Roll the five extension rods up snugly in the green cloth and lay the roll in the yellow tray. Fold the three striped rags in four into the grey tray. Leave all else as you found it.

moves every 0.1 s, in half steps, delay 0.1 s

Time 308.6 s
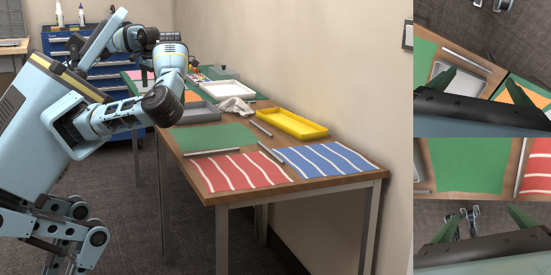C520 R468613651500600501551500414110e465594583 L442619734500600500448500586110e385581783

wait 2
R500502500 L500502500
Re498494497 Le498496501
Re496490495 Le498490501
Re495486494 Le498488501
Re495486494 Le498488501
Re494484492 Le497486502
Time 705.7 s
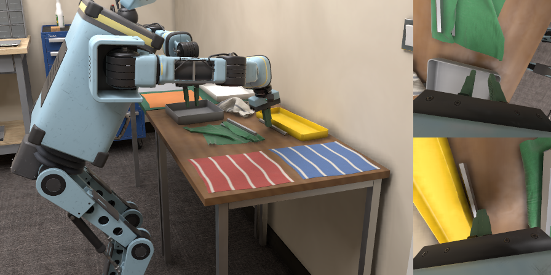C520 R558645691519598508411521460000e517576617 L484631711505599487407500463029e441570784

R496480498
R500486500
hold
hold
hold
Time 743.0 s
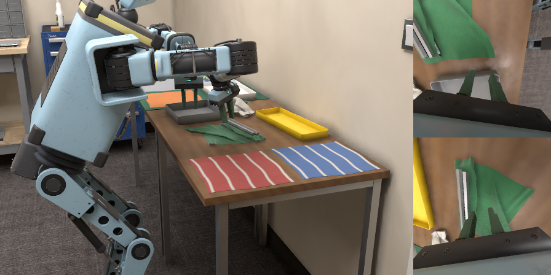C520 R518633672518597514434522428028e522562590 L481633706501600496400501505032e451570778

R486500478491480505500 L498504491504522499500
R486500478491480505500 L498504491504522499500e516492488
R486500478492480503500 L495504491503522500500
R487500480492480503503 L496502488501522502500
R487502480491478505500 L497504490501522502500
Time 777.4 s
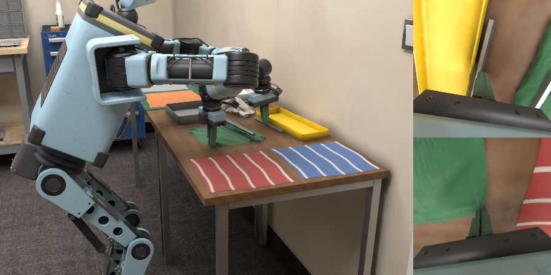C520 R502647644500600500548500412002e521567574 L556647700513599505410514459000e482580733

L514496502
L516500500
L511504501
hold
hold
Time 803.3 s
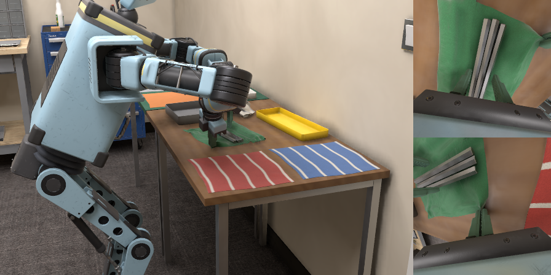C520 R503647644500593538545534417002e512572550 L513642678500600500413500451042e477580746

L503468556500500500496
L503476566
L499486564500500500497
L499492560
L498496552
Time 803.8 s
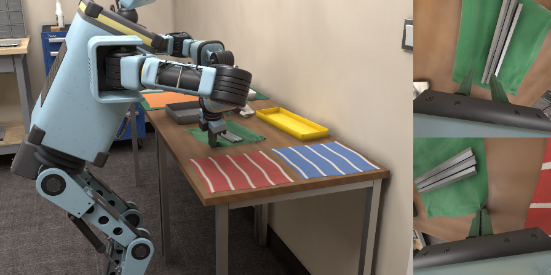C520 R503647644500593538545534417002e512572550 L513637694501600500413500451035e470577758

L496498541e481490528
L498498530
L500498516
hold
hold
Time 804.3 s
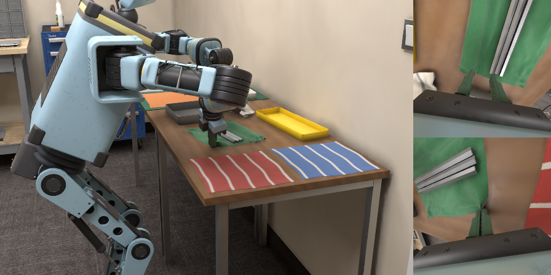C520 R503647644500593538545534417002e512572550 L512636700500600500413500451035e467575763

L508502491500500500495
L519502482500500500486
L531506471
L539508462501500502490
L542512457
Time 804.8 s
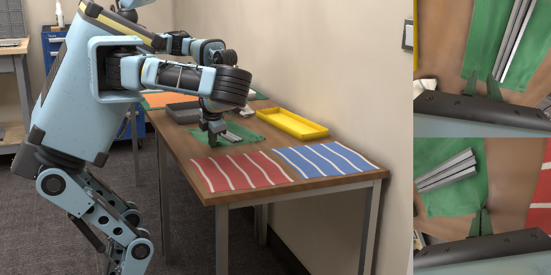C520 R503647644500593538545534417002e512572550 L518637695500600500413500451011e472576756

L544518455500502500497
L539524456
R500500500501500502500 L534528463
L520530477
L508526491
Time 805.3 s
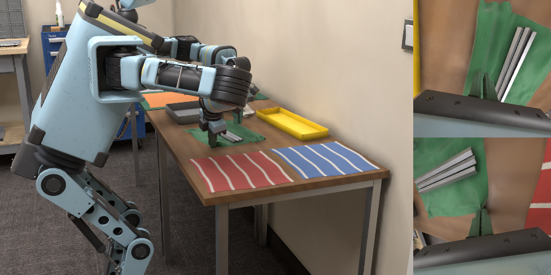C520 R503647644499592538545534417002e512572550 L528644685499600500412500452007e478580743

L502514499
hold
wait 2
L500502500
hold
L500502500
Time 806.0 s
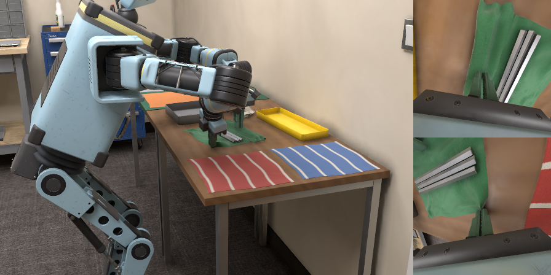C520 R503647644499592538545534417002e512572550 L528646685500600500412500452007e478581743

L500502500
L500504500
hold
L505504503
L509504505
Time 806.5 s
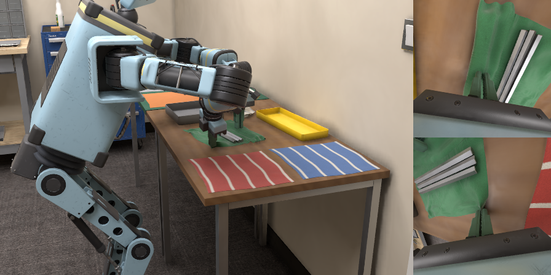C520 R503647644499592538545534417002e512572550 L528646685500600500412500452007e478581742

L511502507
L513502507
L513502507
L513502507
L512502506
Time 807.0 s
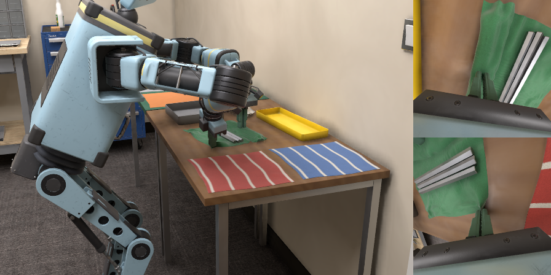C520 R503647644499592538545534417002e512572550 L532646687500600500412500452007e478581742

L512502506
L512502506
L512502506
L512502506
L512502506
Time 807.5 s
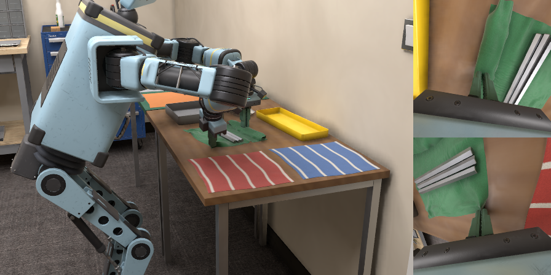C520 R503647644499592538545534417002e512572550 L535646689500600500412500452007e479581741

L508502504
hold
hold
L501502502
L505502503
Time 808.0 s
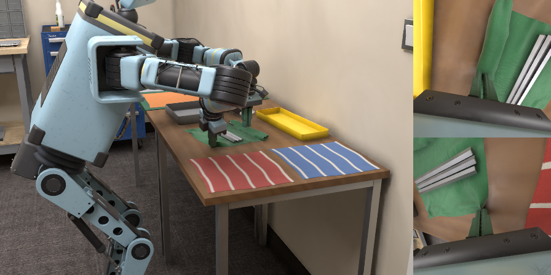C520 R503647644499592538545534417002e512572550 L536646689500600500412500452007e479581740

L511502504
L512502506
L513500507
L513502507
L515502506
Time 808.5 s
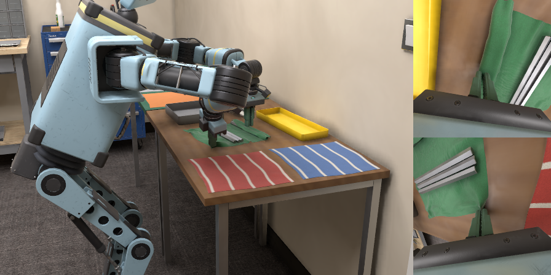C520 R503647644499592538545534417002e512572550 L539646691500600500412500452007e480581739

L512502506
L512502506
L513502507
L513502507
L513502507
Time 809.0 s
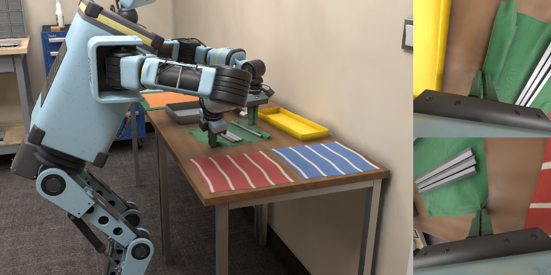C520 R503647644499592538545534417002e512572550 L542646693500600500412500452007e480581737

L513502507
hold
L503500500
hold
hold
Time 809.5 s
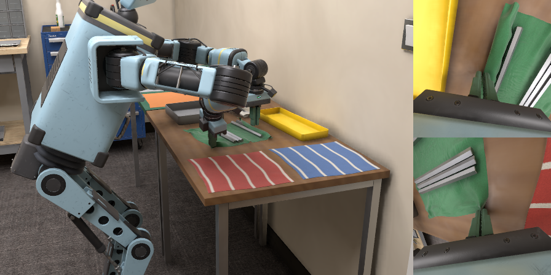C520 R503647644499592538545534417002e512572550 L544646694500600500412500452007e481581736

hold
hold
L505488503
L505476503500500500522
L492466496
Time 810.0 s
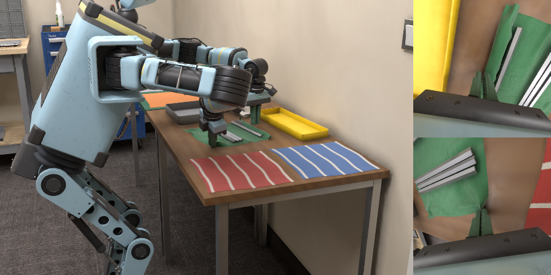C520 R503647644499592538545534417002e512572550 L545644694500600500412500452014e481579736

L476466489500500500527
L469476483
L469490483
L481498489
hold
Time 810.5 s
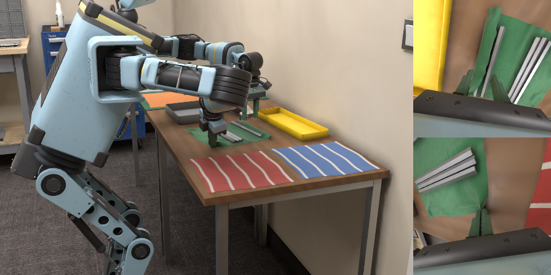C520 R503647644499592538545534417002e512572550 L538639691500600500412500452041e480577740

hold
L503510500498500501475
L503522500498500501460
L503532500
L503534500
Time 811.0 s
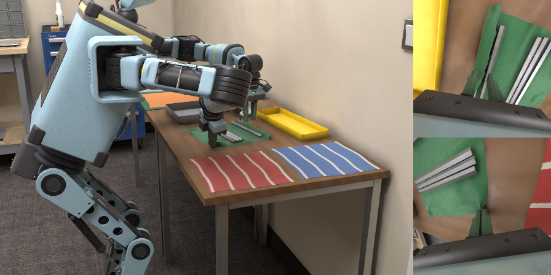C520 R503647644499593538545534417002e512572550 L539643691499600500412499452009e480579739

L501524502
hold
hold
hold
hold
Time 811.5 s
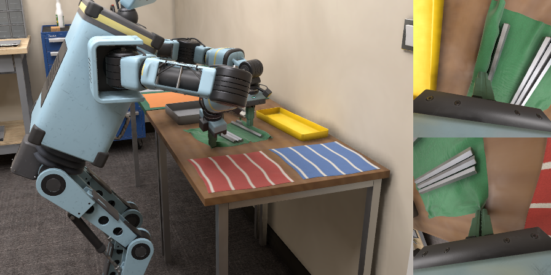C520 R503647644499592538545534417002e512572550 L539646691499600500412499452000e480581739

L500502500
hold
hold
L503502500
L507502502
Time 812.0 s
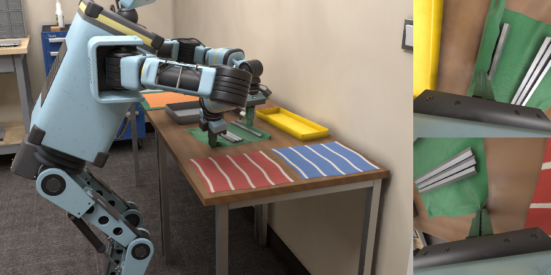C520 R503647644499592538545534417002e512572550 L539646691499600500412499452000e480581739

L509502505
L511502507
L512502506
L511502504
L511502507
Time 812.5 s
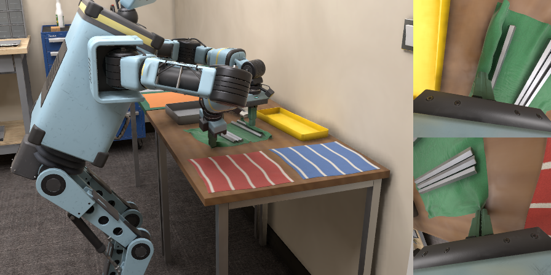C520 R503647644499592538545534417002e512572550 L542646692499600500412499452000e480581737

L511502507
L512502506
L511502504
L512502506
L512502506
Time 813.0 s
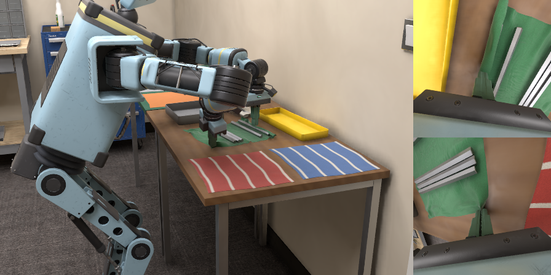C520 R503647644499593538545534417002e512572550 L545646694499600500412499452000e481581735

L509500505
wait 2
L500500500
hold
L505502503
L513504507500500497500
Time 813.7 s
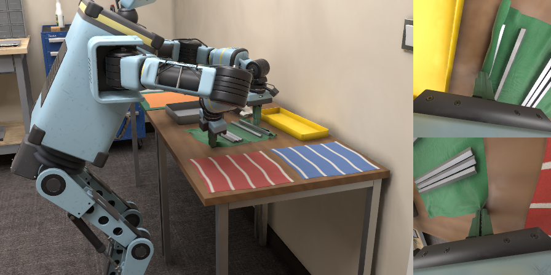C520 R503647644499592538545534417002e512572550 L546646695499600500412499452000e481581734

L520496510500500497510
L521482511502500499508
L508470504500500500536
L487462493
L468468485500500500536
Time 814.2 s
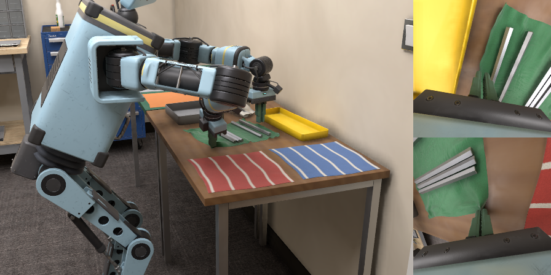C520 R503647644499592538545534417002e512572550 L549642696500600500412500452020e482578734

L458484479
L461498480500500500514
L469500483
L479500489
hold
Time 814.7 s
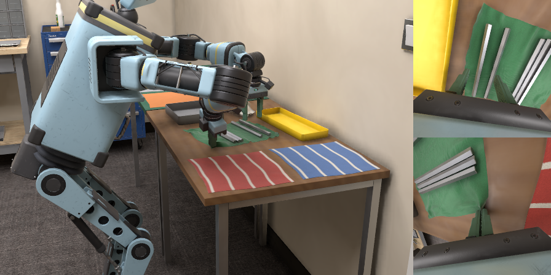C520 R503647644499592538545534417002e512572550 L540639692501600500412501452056e480577740

hold
hold
hold
L493508495500500500487
L486516488500498500467
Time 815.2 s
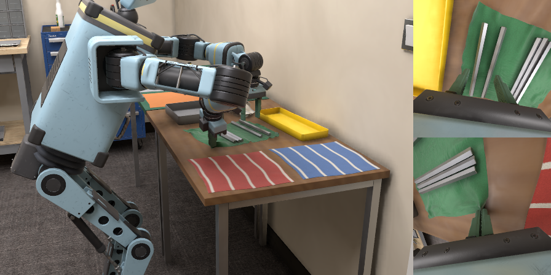C520 R503647644499592538545534417002e512572550 L539640691501600500412501452053e480578740

L482530486
L481540489500500503500
L487540493500500503500
L496528495
L500516500
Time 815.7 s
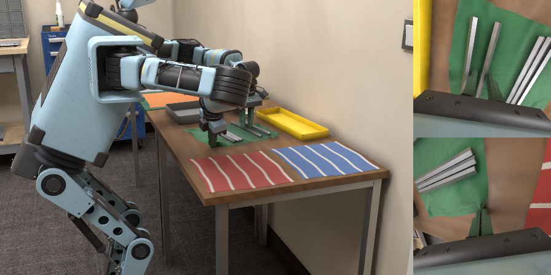C520 R503647644499593538545534417002e512572550 L536648688500600500413500451023e479582739

hold
hold
hold
L500500500500500500477
hold
hold
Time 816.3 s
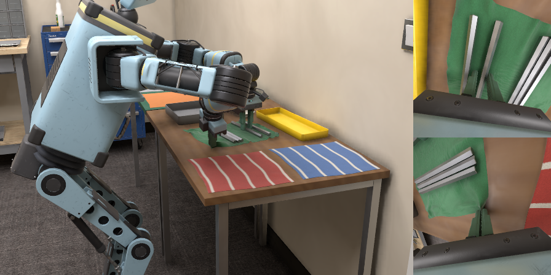C520 R503647644499592538545534417002e512572550 L536649688500600500413500451014e479583739

hold
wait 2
L499490498
L498480497
L491472495
L480470490
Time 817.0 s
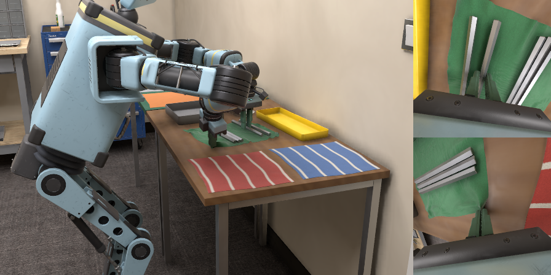C520 R503647644499592538545534417002e512572550 L535646688500600500413500451014e479581740

L465474482
L453482476
L449490474
L449496474500500500500
L450500475
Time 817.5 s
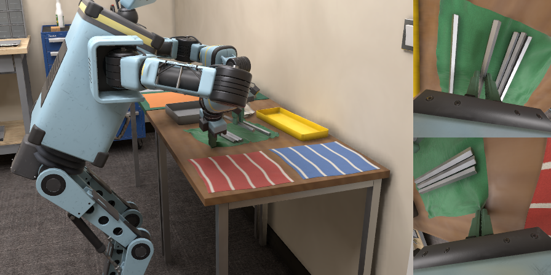C520 R503647644499592538545534417002e512572550 L525641682500600500413500451014e478579744

L450502475
L456504476
L462508481
L472512487
L483514491
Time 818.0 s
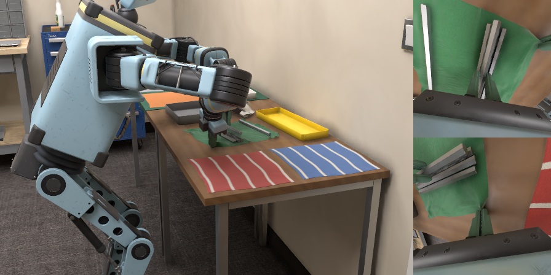C520 R503647644499592538545534417002e512572550 L513642676500600500413500451014e477581744

L491508495
hold
L500500500
hold
hold
L501502502
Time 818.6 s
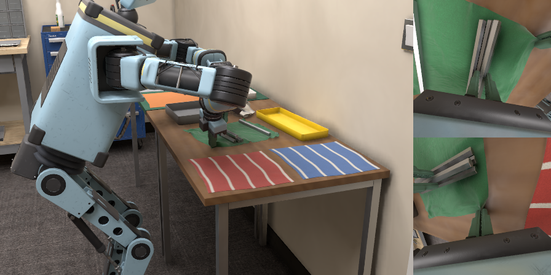C520 R503647644499592538545534417002e512572550 L511644675500600500413500451014e477582744

L501506502
L501508502
L500508500
L500504500
hold
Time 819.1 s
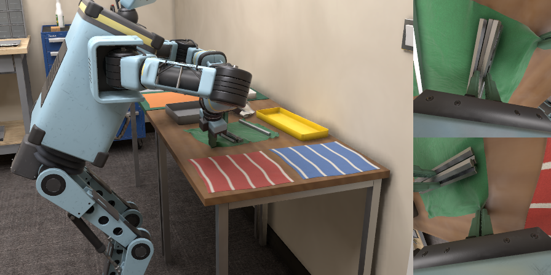C520 R503647644499592538545534417002e512572550 L511646676500600500413500451014e477583744

hold
L500502500500500500510
L500502500500500500504
hold
hold
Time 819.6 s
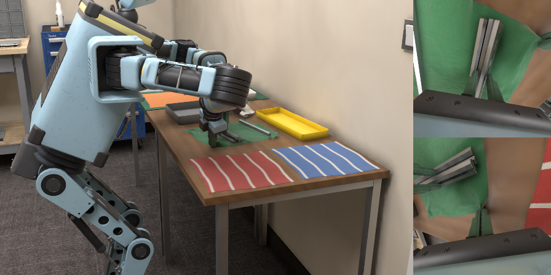C520 R503647644499592538545534417002e512572550 L511646676500600500413500451018e477583744

hold
hold
L500486500
L503472500500502500500
L515464506
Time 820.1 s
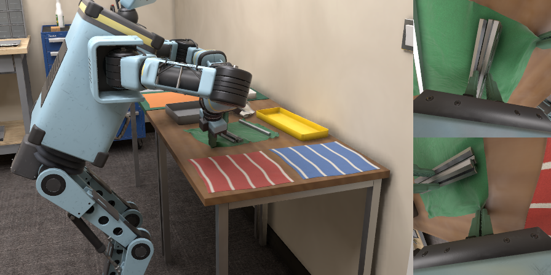C520 R503647644499592538545534417002e512572550 L512643676500600500413500452018e477581745

L529466518502500499503
L547478527
L559490533500500500500
L566500535
L568504538
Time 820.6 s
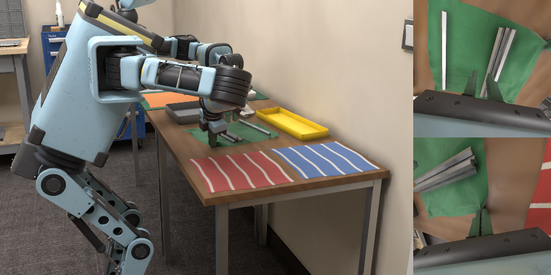C520 R503647644499593538545534417002e512572550 L524638683500600500412500452021e478578744

L567508537
L564510536500500500503
L555514531
L545520525
L535522518
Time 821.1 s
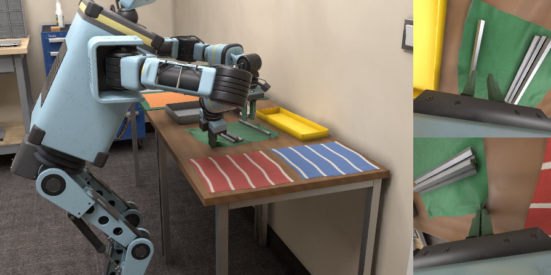C520 R503647644499593538545534417002e512572550 L540642692499600500412500452024e480579739

L524522511
L512514506
hold
hold
hold
L500508500
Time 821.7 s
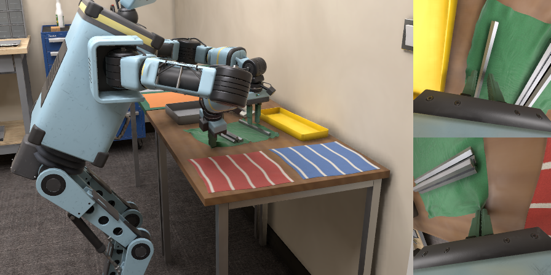C520 R503647644499592538545534417002e512572550 L543645694500600500412500452024e480581737

L500514500
L500518500
L503516500499500498500
L503510500
hold
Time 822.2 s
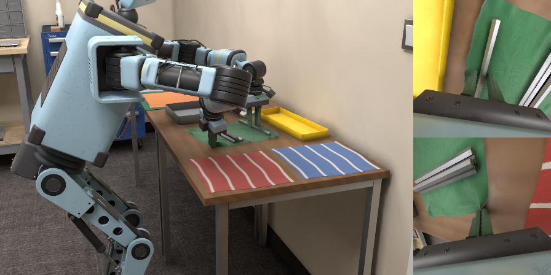C520 R503647644499592538545534417002e512572550 L543648694500600500412500452024e480583737

hold
L500500500500498500476
hold
L500500500500500500500
hold
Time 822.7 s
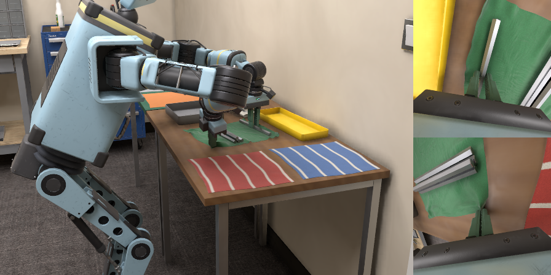C520 R503647644499592538545534417002e512572550 L543648694501600500413500451014e480583737

hold
hold
L496488498
L492476496500500503500
L483468491496500511500
L472472484491500517500
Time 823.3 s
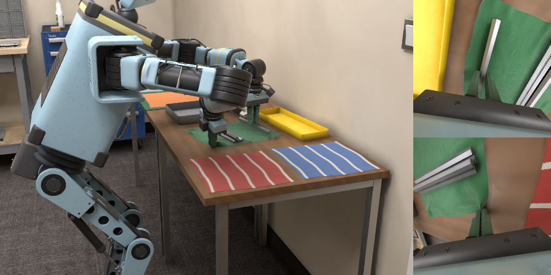C520 R503647644499592538545534417002e512572550 L541644693497600499413497451014e480581738

L459478476489500521500
L451484473487500525500
L449490471485500527500
L451496473487500525500
L451498473487500525500
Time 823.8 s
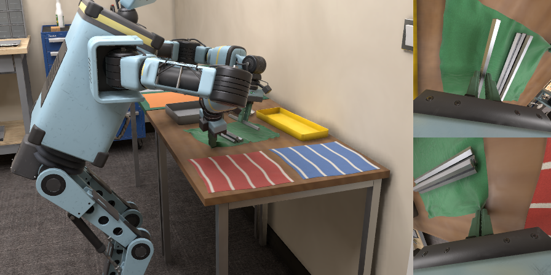C520 R503647644499592538545534417002e512572550 L529640686476596487416472453014e480582738

L449500471487500525500
L452502474487500523500
L456504476488500520500
L465512482491500515500
L475516487495500509500
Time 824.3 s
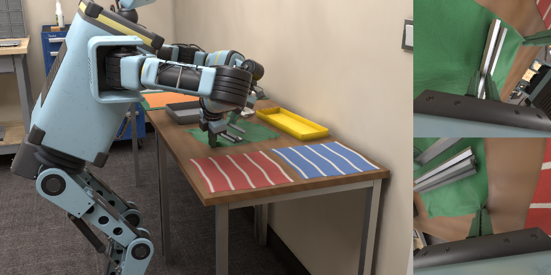C520 R503647644499592538545534417002e512572550 L517642679458588477423452457014e478588738

L485512494
L496504498498500501500
hold
hold
hold
L500502500
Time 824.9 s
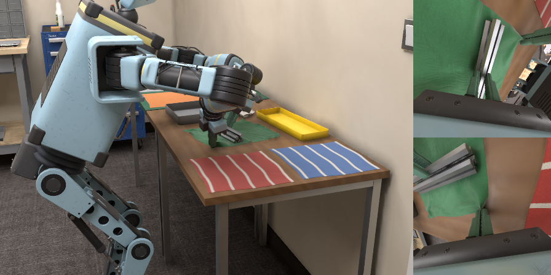C520 R503647644499592538545534417002e512572550 L515643678456587475424450458014e478590738

L499504498
L498504497
hold
L499502498
hold
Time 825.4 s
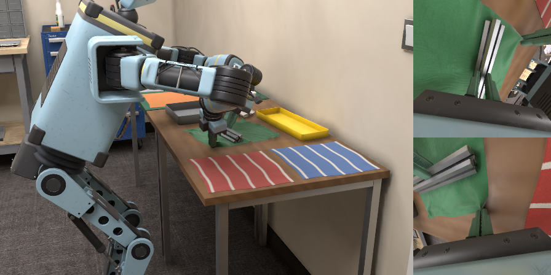C520 R503647644499592538545534417002e512572550 L515644678456587475424450458014e478590738

hold
hold
L500500500500500500510
L500500500500500500504
hold
hold
